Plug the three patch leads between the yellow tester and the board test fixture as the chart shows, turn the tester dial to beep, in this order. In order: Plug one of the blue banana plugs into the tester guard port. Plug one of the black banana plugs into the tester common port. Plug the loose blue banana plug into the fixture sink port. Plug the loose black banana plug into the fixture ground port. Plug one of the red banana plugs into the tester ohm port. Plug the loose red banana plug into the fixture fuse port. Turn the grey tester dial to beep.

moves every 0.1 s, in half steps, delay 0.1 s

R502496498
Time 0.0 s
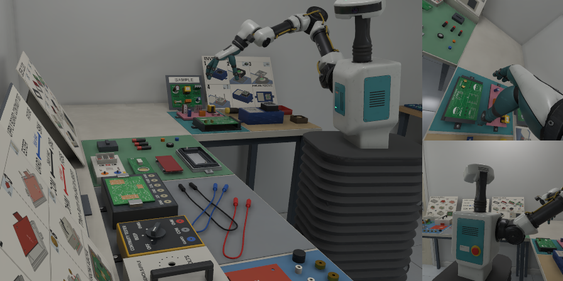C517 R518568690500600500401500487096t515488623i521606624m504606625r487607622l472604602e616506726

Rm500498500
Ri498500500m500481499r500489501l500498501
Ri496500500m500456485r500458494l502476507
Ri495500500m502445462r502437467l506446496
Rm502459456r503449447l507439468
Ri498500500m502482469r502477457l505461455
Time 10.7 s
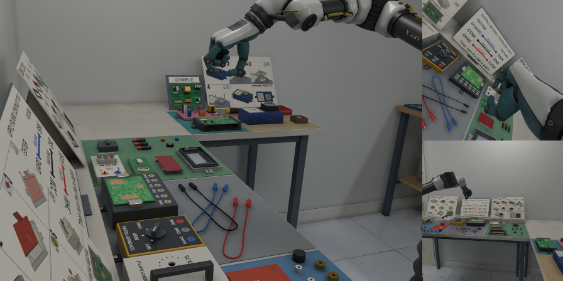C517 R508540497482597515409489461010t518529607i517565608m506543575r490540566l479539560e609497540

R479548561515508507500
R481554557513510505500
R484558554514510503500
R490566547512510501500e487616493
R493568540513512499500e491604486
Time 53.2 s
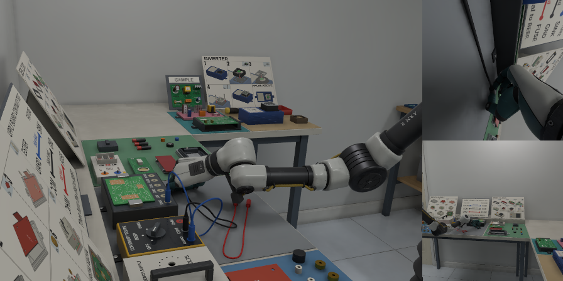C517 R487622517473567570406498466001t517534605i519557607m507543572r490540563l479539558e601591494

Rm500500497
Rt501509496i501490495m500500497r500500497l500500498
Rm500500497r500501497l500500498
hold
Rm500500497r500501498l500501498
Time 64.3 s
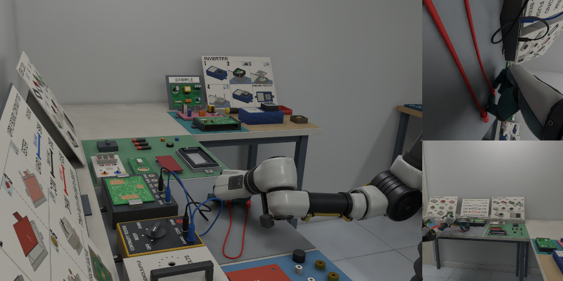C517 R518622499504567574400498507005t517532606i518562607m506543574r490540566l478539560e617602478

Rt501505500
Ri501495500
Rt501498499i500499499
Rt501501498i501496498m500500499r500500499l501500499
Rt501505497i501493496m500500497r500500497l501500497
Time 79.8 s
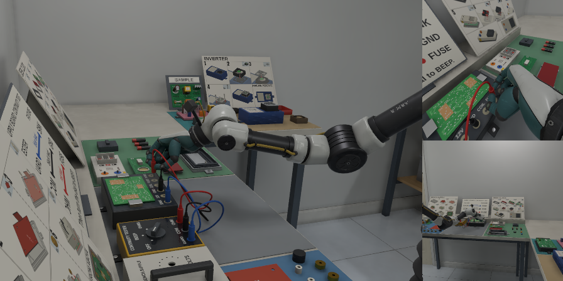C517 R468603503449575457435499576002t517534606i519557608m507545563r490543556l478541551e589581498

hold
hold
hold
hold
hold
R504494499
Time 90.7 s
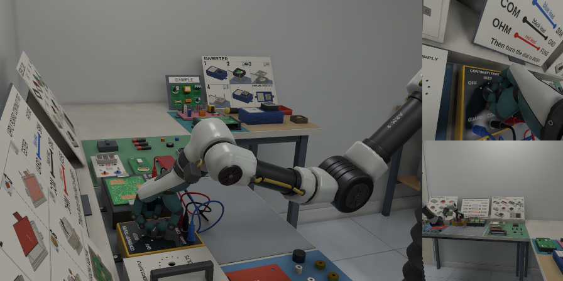C517 R478610436500600500401500516000t518535606i519556608m506543570r490540562l479540556e576587454

R504498499500538500500i506477481m500500497r500500497l500500498
R504500499500550500500
R504500499500556500500t503522485m500500497r500501497l500501498
R504498499500558500500
R505498497502558500500
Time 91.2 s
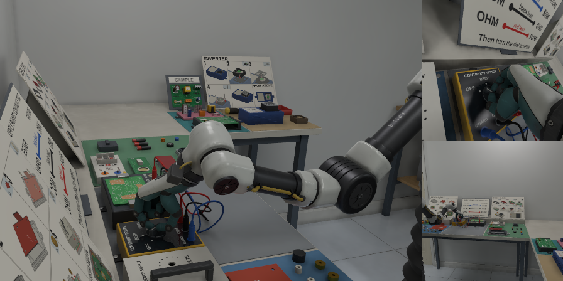C517 R478610436500600500411500545000t517535606i519555609m506543566r490541558l479540553e575584448

R505498497502558500500m500501498r499501499l500501499
R505500497500558500500
R505500497500558500500
R505498497500558500500m500501500r500501499l500501499
R503498497500556500500
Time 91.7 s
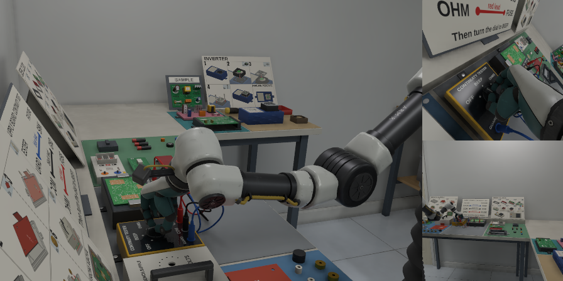C517 R479610436500600500442500581000t517535606i518555609m506544563r490542557l478542552e570576439

R503498497500546500500
R503498497500536500500
hold
R503498497498508500500
hold
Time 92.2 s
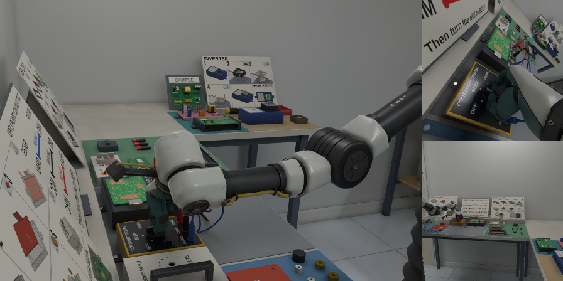C517 R479610436500600501472499596000t517535606i518555609m506545563r490543556l478542551e564565434

hold
R502496498500500500500
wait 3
Rt503519489i505479484
Rt501508495i502490494
Rt500499500i500501500
Rt500497500i500503500
Rt500495502i499505500
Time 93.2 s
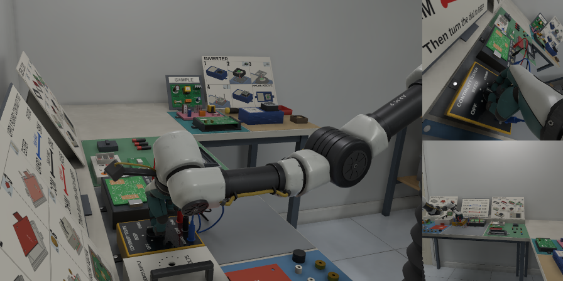C517 R479610436500600501473499596000t517535606i518555609m506545563r490543556l478542551e564565434

Rt499490499i498514499m500499504r500500503l501498502
Rt500493500i499512499m500499506r500499504l500499502
Rt500497499i499507498m500500506r500498507l500499504
Ri500500499m500500506l500499503
R504484501m500500505r500500504l501498505
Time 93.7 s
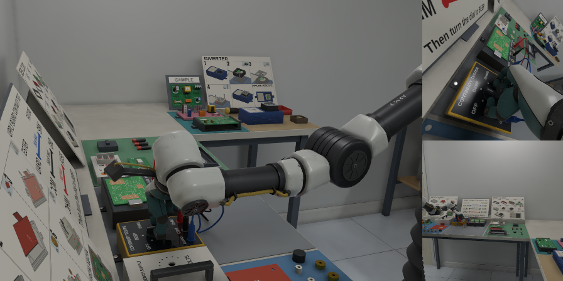C517 R479610436500600500473500596016t517526606i517569608m506544568r490541560l478541553e564565434

R504470499m500499504r500500502
R506438499r500500502l501499503
R508408500
R520388504m500500501r500500502l500500501
R528388510l500500501
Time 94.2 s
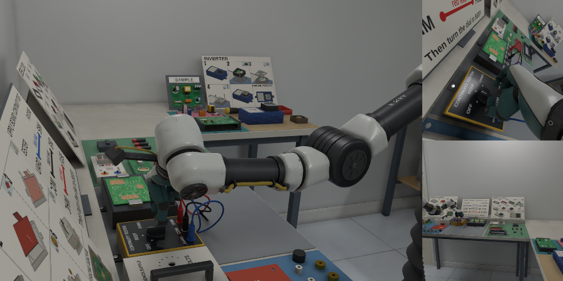C517 R479600436500600500473500596014t517526606i517568608m506543574r490541565l479539559e563564434

R536414512
R534444512
R523474507
R512488503
hold
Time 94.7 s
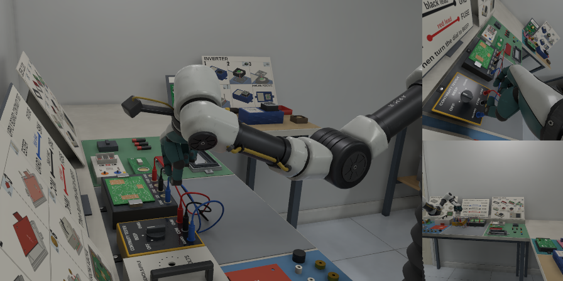C517 R486583438500600500473500596014t517526606i517568608m506543574r490541566l479539560e564566435

hold
hold
hold
hold
hold
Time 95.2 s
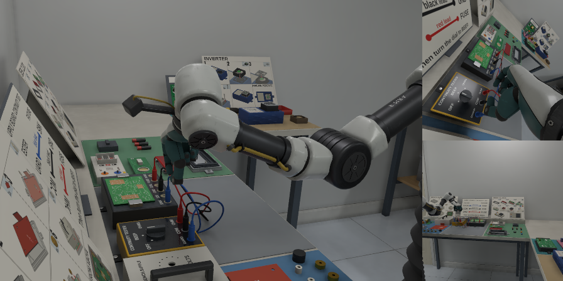C517 R486583438500600500473500596014t517526606i517568608m506543574r490541566l479539560e564566435

hold
hold
hold
hold
hold
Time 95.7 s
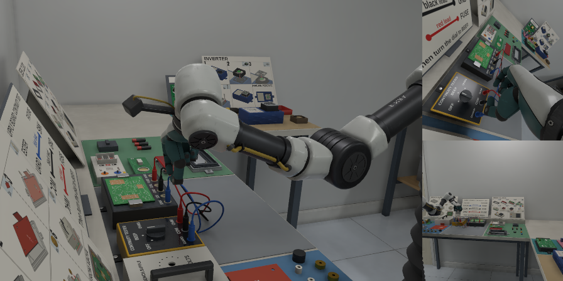C517 R486583438500600500473500596014t517526606i517568608m506543574r490541566l479539560e564566435

done
